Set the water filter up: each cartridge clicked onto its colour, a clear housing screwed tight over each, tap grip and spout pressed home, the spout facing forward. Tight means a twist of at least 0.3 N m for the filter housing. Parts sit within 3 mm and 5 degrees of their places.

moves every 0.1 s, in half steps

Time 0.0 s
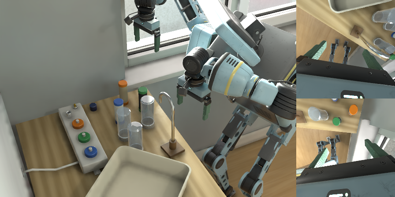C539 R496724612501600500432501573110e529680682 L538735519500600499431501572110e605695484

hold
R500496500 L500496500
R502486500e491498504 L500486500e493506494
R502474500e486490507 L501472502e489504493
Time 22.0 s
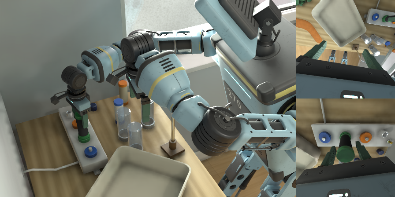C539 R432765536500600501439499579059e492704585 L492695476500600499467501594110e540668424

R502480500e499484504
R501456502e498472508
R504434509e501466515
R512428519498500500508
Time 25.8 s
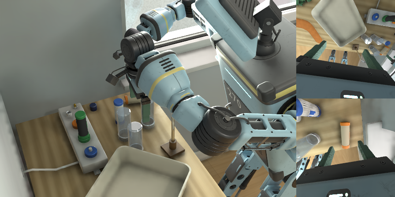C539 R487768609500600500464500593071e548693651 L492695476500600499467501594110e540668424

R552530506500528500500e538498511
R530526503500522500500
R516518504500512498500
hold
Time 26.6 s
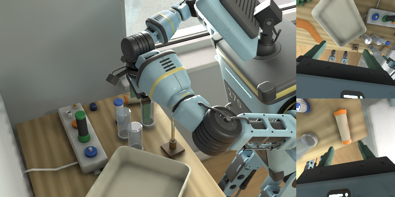C539 R493775610504600501480500598071e551694652 L492695476500600499467501594110e540668424

R461518493503500478500
R457520492505500477500
R457520492506500475500
R456518494506500475500
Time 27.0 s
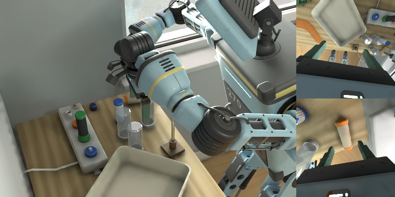C539 R483779608523597504480500598071e535699645 L492695476500600499467501594110e540668424

R456518494505500477500
R457518492505500477500
R457518492505502477500
R459520492505502477500
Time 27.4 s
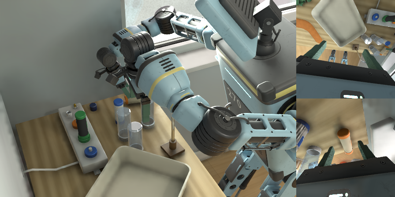C539 R474783607541591508481500598071e519704634 L492695476500600499467501594110e540668424

R463526493505500477500
R472530496504500476500
R500534502505500477500
R525538506505500477500
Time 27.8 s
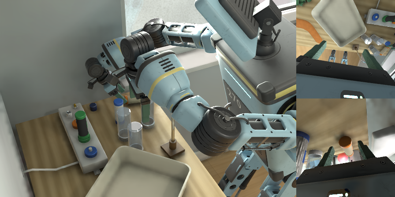C539 R471790606557582511481500598071e508712620 L492695476500600499467501594110e540668424

R531536507505500479500
R527528506505500481500
R520520503504500484500
R514512501503502486500
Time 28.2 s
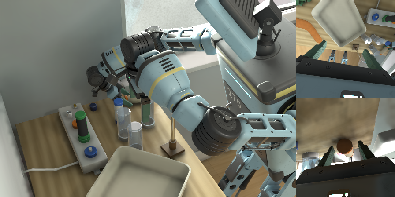C539 R476796607568572512482500598071e506718614 L492695476500600499467501594110e540668424

R508506502
R502502500500500498500
R500500500
R500500500500500500460
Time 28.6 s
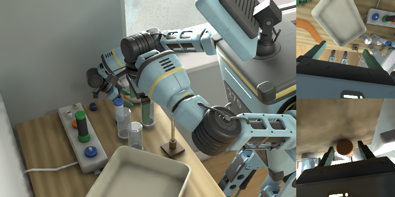C539 R477796607570571513482500598070e505719612 L492695476500600499467501594110e540668424

R500500502500500500460
R500500500500500500467
R500500500
hold
hold
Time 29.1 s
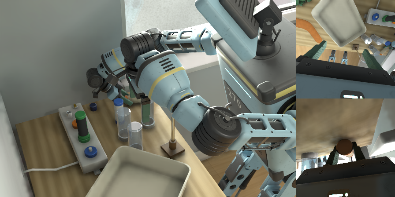C539 R477796607570571513482500598040e505719612 L492695476500600499467501594110e540668424

hold
hold
R495486497498500508500
R489472495498500518500
R482466496496500526500
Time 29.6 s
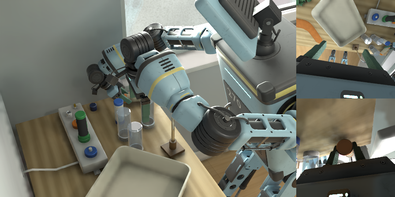C539 R475793607563577512482500598040e507716616 L492695476500600499467501594110e540668424

R483466494493500529500e527456553
R481466492492500533500
R483468492494500534500
R485470492495500532500
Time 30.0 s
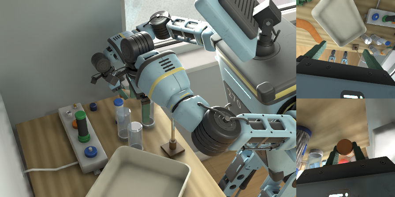C539 R471786605541591508482499598040e513707628 L492695476500600499467501594110e540669424

R487472493495500532500
R489476493493500531500
R491476494492500533500
R493478494494500534500
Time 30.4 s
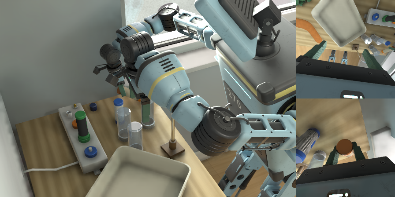C539 R469780604517598504482500598040e522703637 L492695476500600499467501594110e540669424

R493480494495500532500
R493482494493500531500
R495484495492500533500
R499486496494500534500
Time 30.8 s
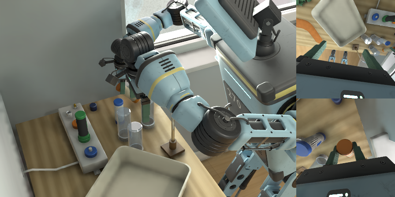C539 R468776602492600499482500598040e532699644 L492695476500600499467501594110e540669424

R499486494495500532500
R499486494493500531500
R501490496492500533500
R502492499494500534500
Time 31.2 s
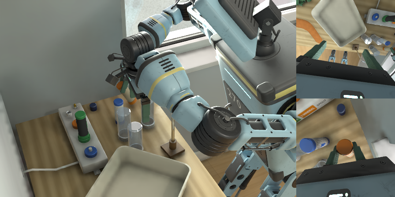C539 R468774601467594494482500598040e542696649 L492695476500600499467501594110e540669424

R503492497495500532500
R503494497495500532500
R503496497494500534500
R505498497494500534500
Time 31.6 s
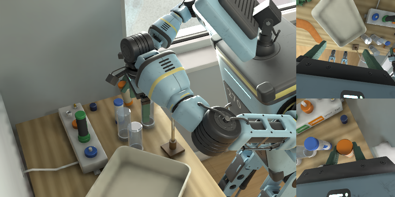C539 R468773600445583490482500598040e550693651 L492695476500600499467501594110e540669424

R505500495492500533500
R505500495494500527500e521506505
R503500497497500522500
R500498498
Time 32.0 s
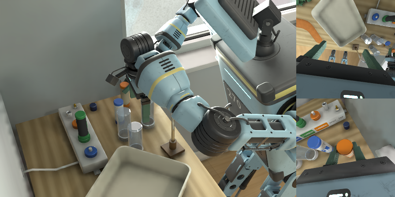C539 R470773599431571487482500598040e555694653 L492695476500600499467501594110e540669424

hold
R500500502500500500500
hold
hold
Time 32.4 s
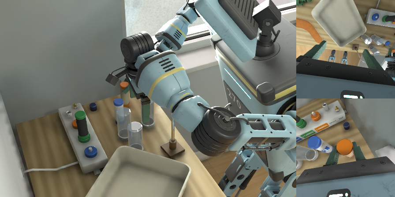C539 R469773600430571487482500598040e555694653 L492695476500600499467501594110e540669424

R500508500
R500516500
R500518500
R500512500
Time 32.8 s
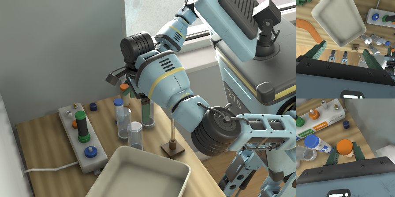C539 R469776600431571487482500598040e554695652 L492695476500600499467501594110e540669424

R500506500
hold
hold
hold
R500504500500500500531
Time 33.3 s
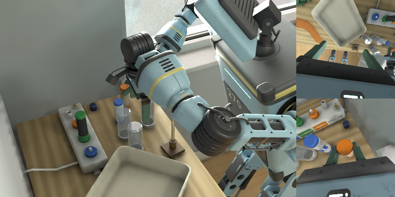C539 R469776600430571487482500598040e553695652 L492695476500600499467501594110e540669424

hold
hold
hold
hold
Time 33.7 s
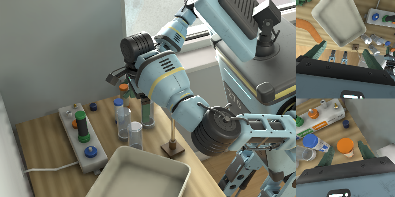C539 R469777600430571487482500598071e553695652 L492695476500600499467501594110e540669424

hold
hold
hold
hold
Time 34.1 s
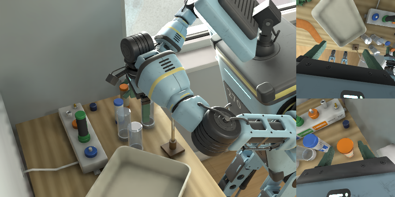C539 R469777600430571487482500598071e553695652 L492695476500600499467501594110e540669424

hold
hold
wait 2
R500502500503500486500
R502506500504500472500
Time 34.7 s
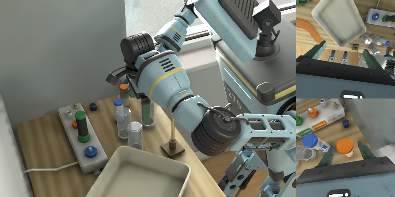C539 R469777600433573488482500598071e552695652 L492695476500600499467501594110e540669424

R500508500506500466500
R500508500506500464500
R502506500507500463500
R504506501507500463500
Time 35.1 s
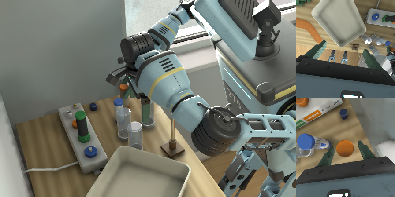C539 R470778600455589492482500598071e547695650 L492695476500600499467501594110e540669424

R502506499507500463500
R502504499507500463500
R502502500506500464500
R504504501506500464500
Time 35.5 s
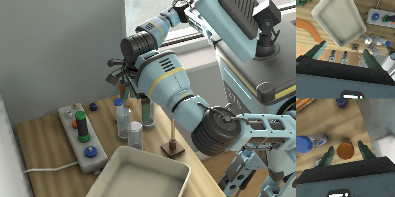C539 R470779600481598496482500598071e538698647 L492695476500600499467501594110e540669424

R504502501505500468500
R502502500506500475500
R502500500504500484500
hold
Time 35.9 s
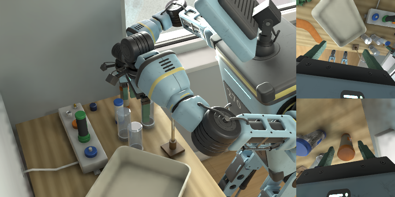C539 R471780600500600500482500598071e531701643 L492695476500600499467501594110e540669424

hold
R500500500500500500460
R500500500500500500460
R498500500500500500460
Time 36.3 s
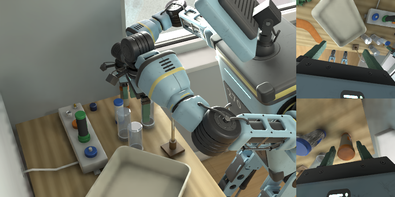C539 R471779600500600500482500598056e531701643 L492695476500600499467501594110e540669424

hold
hold
hold
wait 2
R498480500
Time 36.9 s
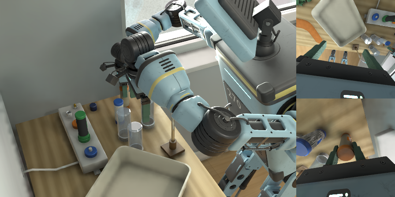C539 R471779600500600500482500598040e530701643 L492695476500600499467501594110e540669424

R493458494
R483440484e493486496
R470432470e473486483
R458428461
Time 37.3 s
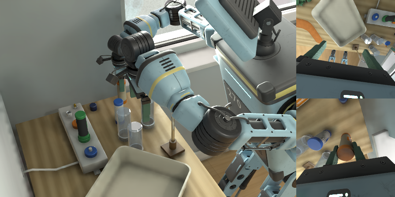C539 R467767596500600500482500598040e528698641 L492694476500600499467501594110e540668424

R453434456
R446436450
R442442448
R437456442
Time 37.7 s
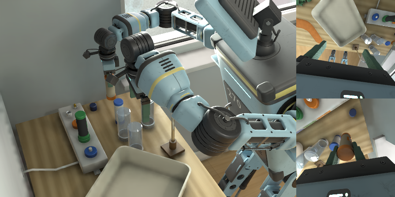C539 R455754586500600500482500598040e517697632 L492695476500600499467501594110e540669424

R434474439
R431484437
R429488434
R429488434e446490414
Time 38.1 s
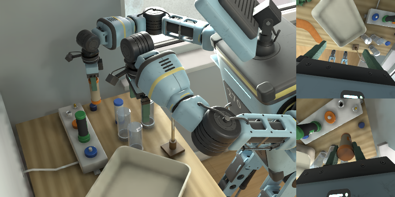C539 R440749572501600500482500598040e503697616 L492695476500600499467501594110e540669424

R429490436e453488409
R436494442
R446502450
R461510464
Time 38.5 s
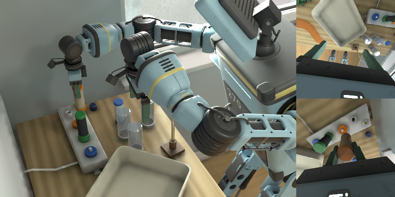C539 R426748559501600500482500598040e494695596 L492695476500600499467501594110e540669424

R474516480
R488512491
hold
hold
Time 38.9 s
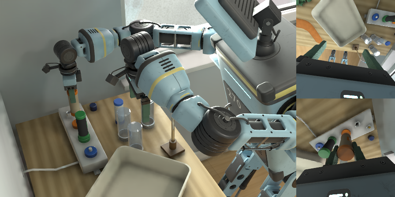C539 R422751556500600500482500598040e492696590 L492695476500600499467501594110e540669424

hold
hold
R500518502
R497536503
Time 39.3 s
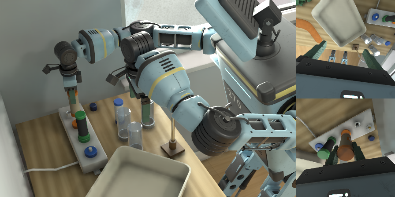C539 R422753557500600500482500598040e492697590 L492695476500600499467501594110e540669424

R498540501
R498530500
R500526500
R500522500
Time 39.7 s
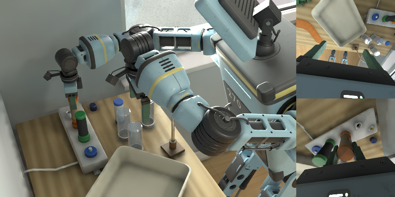C539 R422760557500600500482500598040e492701589 L492695476500600499467501594110e540669424

R500520500
R500522500
R500530502
R500534502
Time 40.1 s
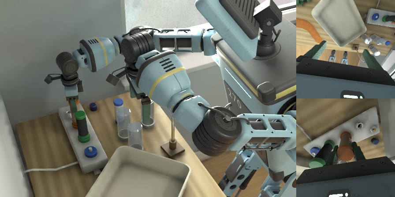C539 R422764557500600500482500598040e492703589 L492695476500600499467501594110e540669424

R500534502
R500538502
R498542501
R498544501
R498546501
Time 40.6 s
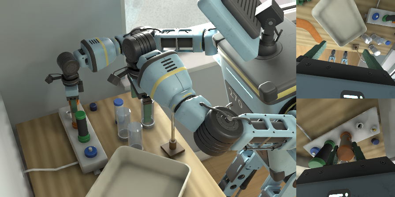C539 R423764557499600499482501598040e492703588 L493695476500600499467500594110e540669424

hold
hold
R498550501
R498554501
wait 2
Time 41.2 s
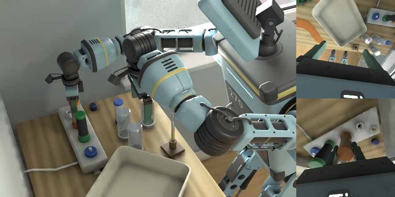C539 R423764557499600499482501598040e492704588 L493695476500600499467500594110e540669424

R500542502
R500528502e501502502
R500518502
R500506502
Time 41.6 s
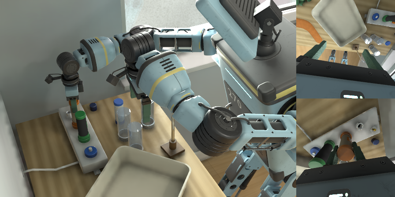C539 R422764557499600499482501598040e492703590 L492695476500600499467501594110e540669424

R500500502
R500494502
R500492502
hold
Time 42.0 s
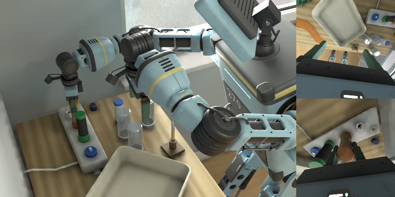C539 R422764557500600499481501598040e492702590 L492694476500600499467501594110e540668424

hold
hold
R500502502
R500508502502502500519
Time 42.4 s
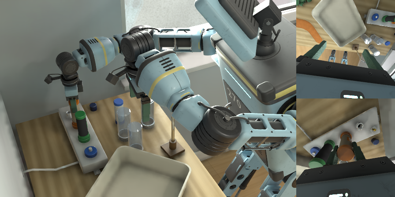C539 R422764557500600499482501598040e492702589 L492694476500600499467501594110e540668424

hold
R502504500502500500500
R500500498
hold
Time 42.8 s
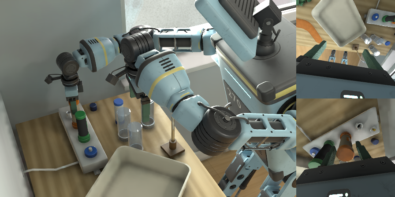C539 R422764557500600500482500598059e492702589 L492695476500600499467501594110e540668424

hold
hold
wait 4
R502502500
hold
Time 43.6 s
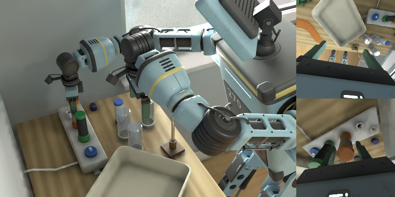C539 R423764557500600500482500598059e492703589 L492695476500600499467501594110e540668424

hold
hold
R500480500500504500500
R502456500500510500500
R511434505500512500500
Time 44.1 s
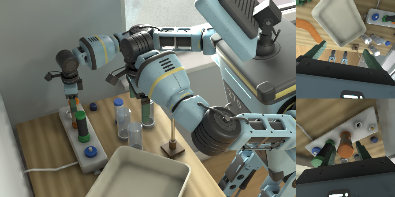C539 R422759557499600500485500599059e492701590 L492695476500600499467501594110e540668424

R526430512500512500508
R550456522500514500500e520478571
R575492532500514498500e534494592
R588516537499514498500e543506596
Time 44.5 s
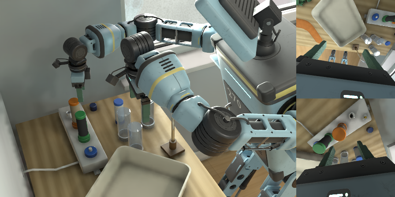C539 R433750561499600501496499600067e497696605 L492695476500600499467500594110e540669424

R590526537498514500500
R592528538500514500500
R592532536500516498500
R585532532499516498500
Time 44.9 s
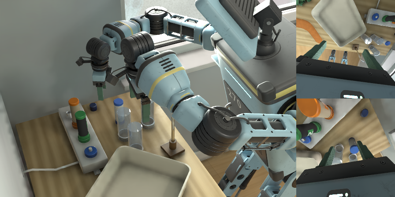C539 R453755569499600500507500600067e508699623 L492695476500600499467501594110e540668424

R571532529499514498500
R550532522500510498500
R532530514500508498500
R515520506500506500500
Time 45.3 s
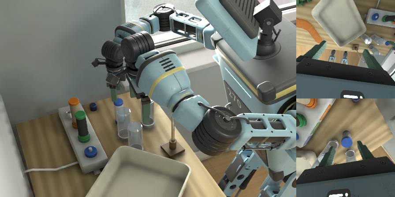C539 R465762574500600500516500599067e516700632 L492695476500600499467501594110e540668424

hold
R500502500
hold
R500502500
R502522500
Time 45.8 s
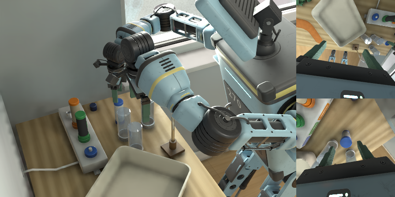C539 R465763574499600500517500599067e517700632 L492695476500600499467501594110e540668424

R502550500
R501562502e495512495
R500560500e495510495
R498548500
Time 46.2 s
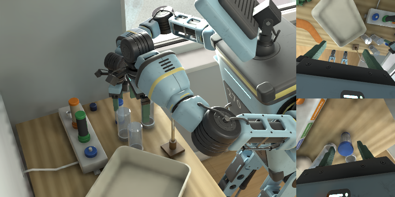C539 R466776574500600500517500599067e516703631 L492695476500600499467501594110e540669424

R500534500
R500518500
hold
R500500500
R500500500500500500463
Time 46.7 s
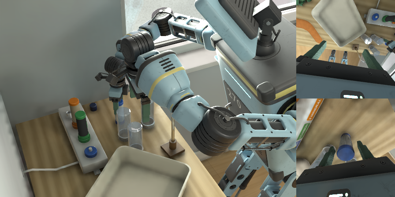C539 R466780575499600500517500599067e515705631 L492695476500600499467501594110e540669424

hold
hold
hold
hold
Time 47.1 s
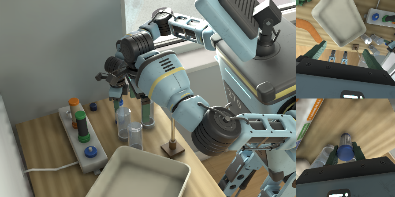C539 R466780575499600500517500599040e515705631 L492695476500600499467501594110e540669424

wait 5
R500498500
hold
hold
hold
R499478498
R499454496
R496432491
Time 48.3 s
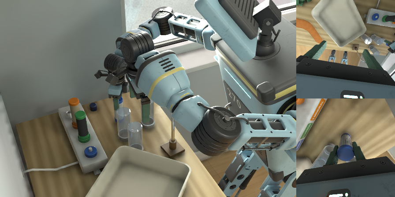C539 R465775574499600500517500599040e516703631 L492695476500600499467501594110e540669424

R493420484
R489410475
R487408468
R486410464e473470473
